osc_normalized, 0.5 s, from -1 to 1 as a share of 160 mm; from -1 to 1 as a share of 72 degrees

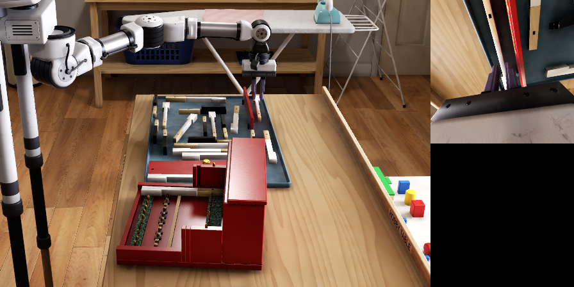R 862 280 52, 0 -1 -100, -100 4 0, 14. Base. Camera 603 -1905 843, 5 91 -40, 100 -5 1

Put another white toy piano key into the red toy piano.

[0.003, 0.010, -0.149, 0.002, -0.007, 0.001, 0.74, 0.000, 0.000, 0.000]
